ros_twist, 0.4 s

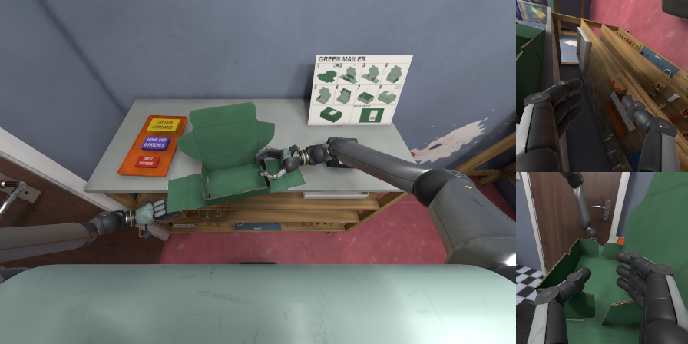R 507 -9 911, -21 98 -6, 95 22 23, 37, tips 0 -26 144, 23 29 146, 0 29 146, -23 29 146. L 404 344 730, 35 -84 -42, -17 39 -91, 59, tips 0 39 145, 23 -38 147, 0 -37 147, -23 -37 147. Base. Head 0 57. Camera 123 2 1466, 54 0 -84, 0 -100 0

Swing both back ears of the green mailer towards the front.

right_twist: {linear: {x: 0.004, y: 0.001, z: -0.003}, angular: {x: 0.02, y: -0.07, z: 0.00}}
right_gripper: {position: 0.042}
right_thumb: {thumb_x: 0.000, thumb_y: 0.000, thumb_z: 0.000}
right_index: {index_x: 0.000, index_y: 0.000, index_z: 0.000}
right_middle: {middle_x: 0.000, middle_y: 0.000, middle_z: 0.000}
right_ring: {ring_x: 0.000, ring_y: 0.000, ring_z: 0.000}
left_twist: {linear: {x: 0.000, y: 0.000, z: 0.000}, angular: {x: 0.00, y: 0.00, z: 0.00}}
left_gripper: {position: 0.059}
left_thumb: {thumb_x: 0.000, thumb_y: 0.000, thumb_z: 0.000}
left_index: {index_x: 0.000, index_y: 0.000, index_z: 0.000}
left_middle: {middle_x: 0.000, middle_y: 0.000, middle_z: 0.000}
left_ring: {ring_x: 0.000, ring_y: 0.000, ring_z: 0.000}
cmd_vel: {linear: {x: 0.000, y: 0.000}, angular: {z: 0.000}}
head: {pan: 0.00, tilt: 0.00}
